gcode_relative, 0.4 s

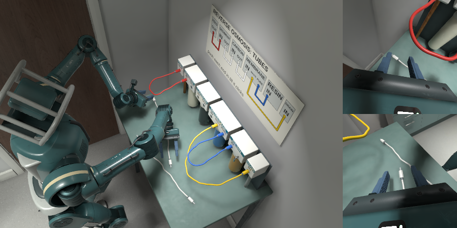R 478 -126 56, -25 -77 -59, -95 31 0, 59. L 517 219 104, 75 34 -56, 41 -91 0, 45. Base. Camera 187 -731 1339, 26 52 -82, 90 -44 0

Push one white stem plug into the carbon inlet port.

T1 G91 G1 X0.0 Y-2.1 Z-11.4 A0.5 B0.1 C-0.4 S25.8
